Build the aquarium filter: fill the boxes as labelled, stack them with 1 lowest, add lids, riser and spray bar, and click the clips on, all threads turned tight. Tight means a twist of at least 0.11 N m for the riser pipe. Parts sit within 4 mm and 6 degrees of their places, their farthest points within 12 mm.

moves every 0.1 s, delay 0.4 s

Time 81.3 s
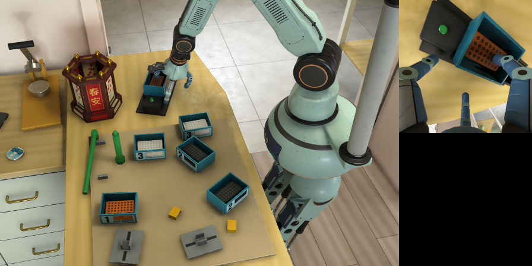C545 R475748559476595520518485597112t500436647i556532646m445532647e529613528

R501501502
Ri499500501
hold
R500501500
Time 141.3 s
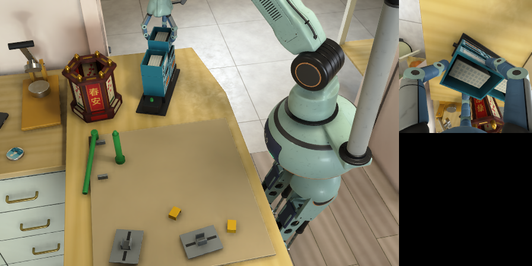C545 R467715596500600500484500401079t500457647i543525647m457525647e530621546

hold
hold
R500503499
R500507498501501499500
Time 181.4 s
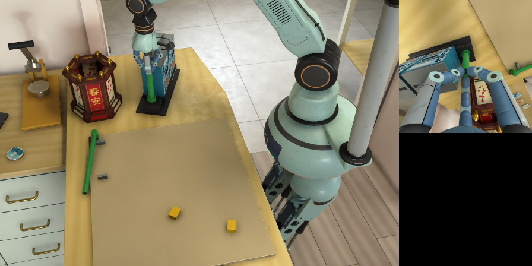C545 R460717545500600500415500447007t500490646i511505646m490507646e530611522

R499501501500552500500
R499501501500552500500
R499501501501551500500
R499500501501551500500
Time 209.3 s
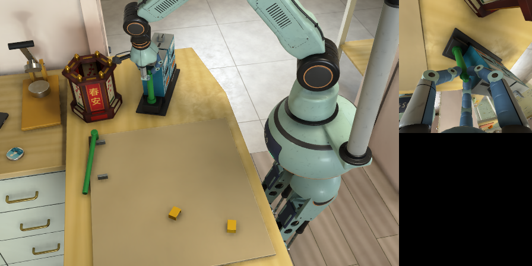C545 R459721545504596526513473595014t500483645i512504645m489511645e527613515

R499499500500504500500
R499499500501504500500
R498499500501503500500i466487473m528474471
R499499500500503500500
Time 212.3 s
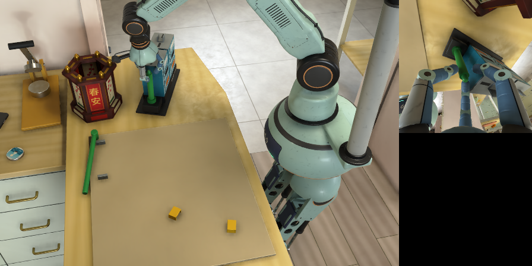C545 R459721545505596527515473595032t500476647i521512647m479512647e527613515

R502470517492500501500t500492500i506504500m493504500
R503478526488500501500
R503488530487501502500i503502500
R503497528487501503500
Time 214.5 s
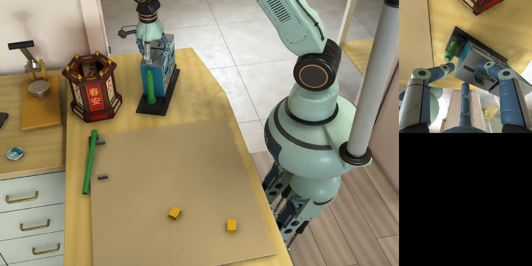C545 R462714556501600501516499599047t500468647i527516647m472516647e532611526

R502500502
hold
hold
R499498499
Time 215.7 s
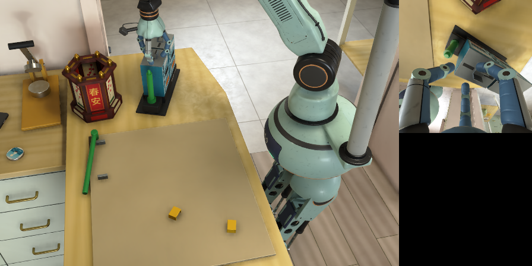C545 R463711556500600501516499599047t500468647i527516647m472516647e534609526

hold
hold
R500494499
R499490496500502500500
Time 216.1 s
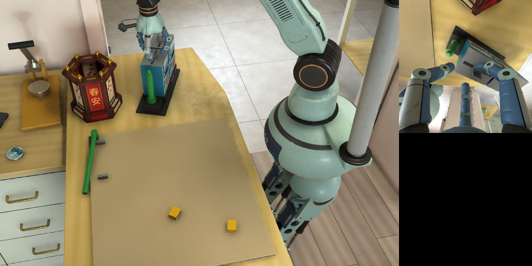C545 R462708556500600501516499599047t500468647i527516647m472516647e534609525

R495490485500505501500
R491495473501509501500t500505500i495497500m505497500
R489501466502511500500
R488507464501512500500t500505500i495497500m505497500
R487512464501513500500t500501500i498499499m502499499
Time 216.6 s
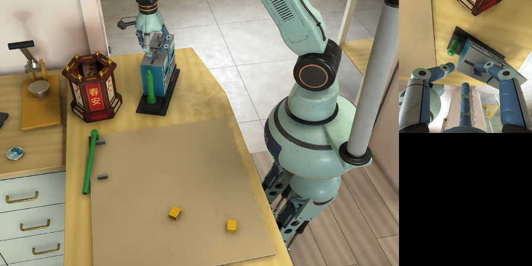C545 R462705555500600501518499598048t500468647i527516647m472516647e535608525

R484515462502514501500t500509497i488493495m512493495
R478518458502516501500t500503500i498499500m502499500
R470520454502518501500t500509496i489494495m511493495
R462522457502520502500t500498501i504503502m496502502
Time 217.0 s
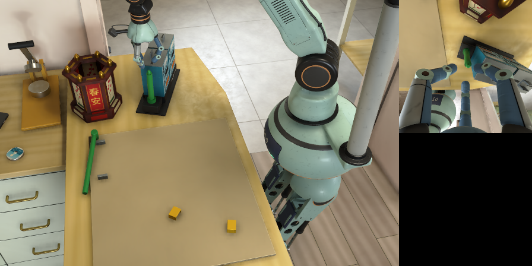C545 R457706540500600503535498594037t500473647i523513647m477513647e534608519

R457522463502520502500
R453523469502519502500
R450526473502519503500t500498501
R454533479501517503500
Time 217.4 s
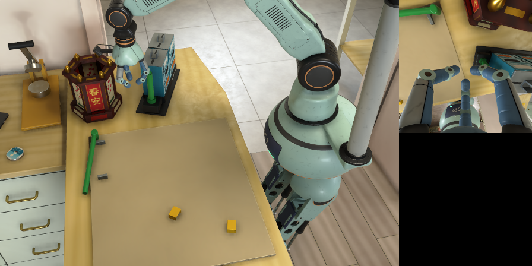C545 R446714522500600506557495582020t500480644i515508644m485508644e525614512

R462540483501514502500
R475541489501509502500
R487537495500504502500
R495527499500502501500
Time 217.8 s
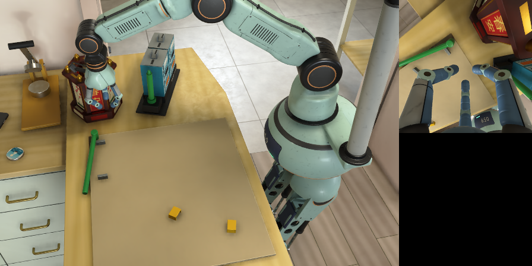C545 R426725508500600509578494562031t500476646i520512646m480511646e509632506

R498517501
R499507501
hold
R500501500
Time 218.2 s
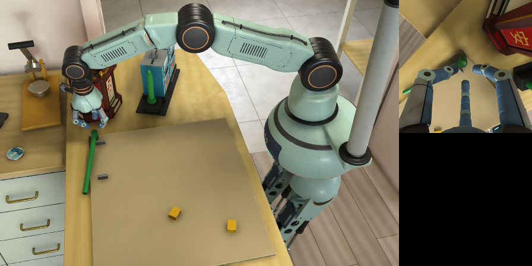C545 R416742504500600510585495552031t500476646i520512646m479512646e499652503

hold
hold
hold
R499504500500499500500
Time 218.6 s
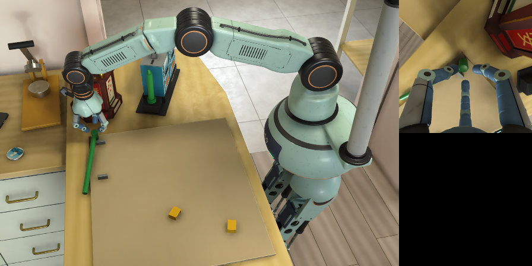C545 R416745504500600510585495552031t500476646i520512646m479512646e498655503

R497508500
R497514500
R498516500
R499514500
R499510500
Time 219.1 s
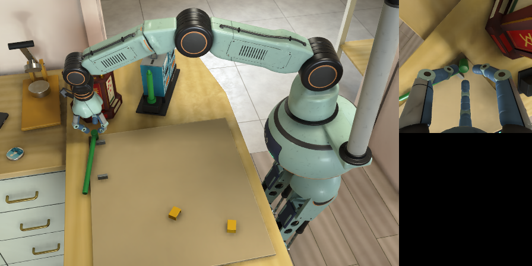C545 R416746504500600510585495552031t500476646i520512646m479512646e498656503

hold
hold
Rt500505500i496497500m505498500
Rt500511500i490494500m510495500
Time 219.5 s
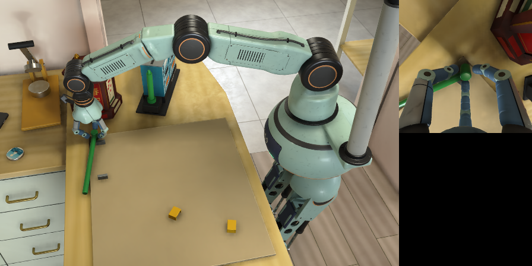C545 R415752504500600510585495553031t500476646i520512646m479512646e497661503

Rt500511500i490494500m510494500
Rt500502500i497498499m503498499
Rt500504497i492495495m508495495
Rt500509494i486492491m514492491
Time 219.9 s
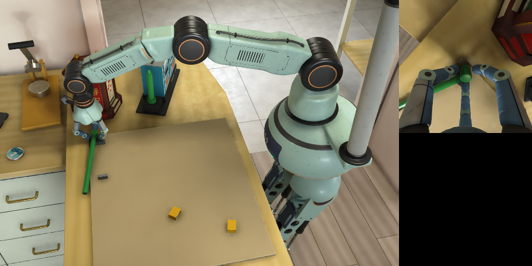C545 R415753504500600510585495553027t500479646i519511646m481511647e496662503

Rt500512493i485492490m515492490
Rt500511494i486493491m515492491
Ri486493492
Rm514492492
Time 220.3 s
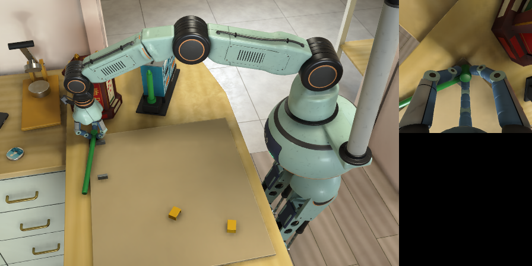C545 R415753504500600510585495553018t500483647i515508647m485508647e496662503

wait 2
R500495500
R501487500500499500500
R502474501500496500500
R504463504500492499500
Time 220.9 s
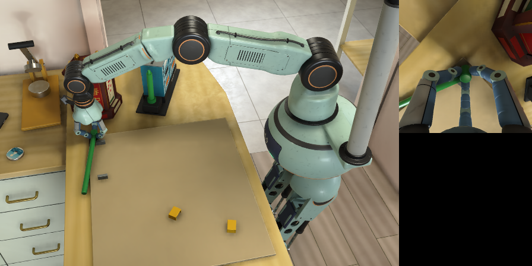C545 R415753504500600510585495553017t500484645i514508645m485508646e496662503

R509455509500482498500
R514451514499472497500
R518457516499466496500
R519466517500464495500
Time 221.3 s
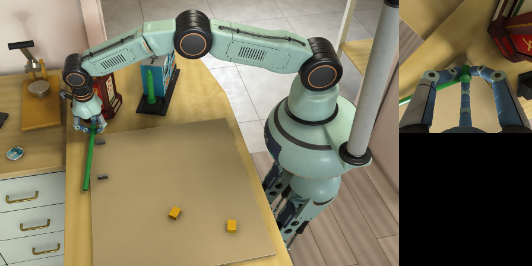C545 R415745505499599510583495556017t500484645i514508645m485508646e498657503

R519471518500462495500
R519475518499461496500
R519478518499462496500
R519480519500462495500
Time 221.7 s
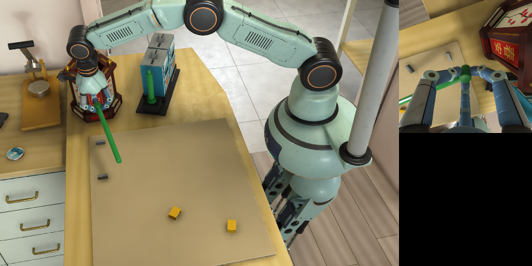C545 R422726511499600509551492586017t500484645i514508645m485508646e504641505

R519483518500462495500
R519485518500462496500
R519486518499462496500
R519487518499462496500
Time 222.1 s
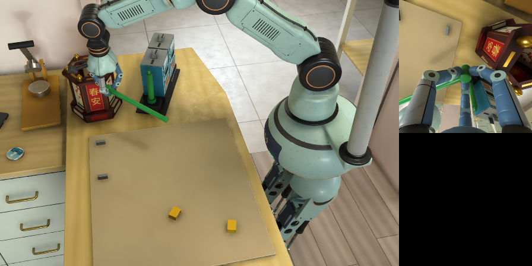C545 R430715519499600509495491599017t500484645i514508645m485508646e512628509

R519490518500462495500
R519491518500462496500
R519492518499461496500
R519494518499463496500
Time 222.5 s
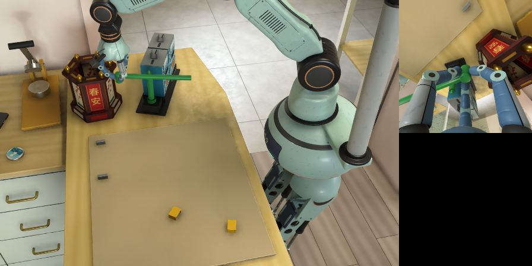C545 R439709527500600508441493580017t500484645i514508645m485508646e520619512

R519496517500462496500
R519496517500462496500
R518498517499464496500
R516500516499468497500
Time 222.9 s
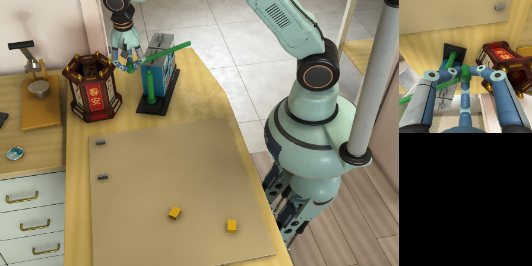C545 R447705535500600508406497535017t500484645i514508645m485508646e526613515

R511503511500478498500
R506505505501487498500
R502506502
R500505500i487492493m515493492
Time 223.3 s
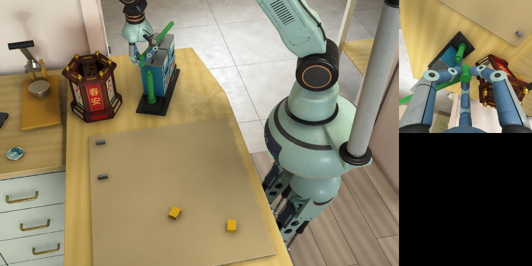C545 R455704542501600507402502481017t500484645i514508645m485508646e532609518

R500503500500500500500
hold
hold
hold
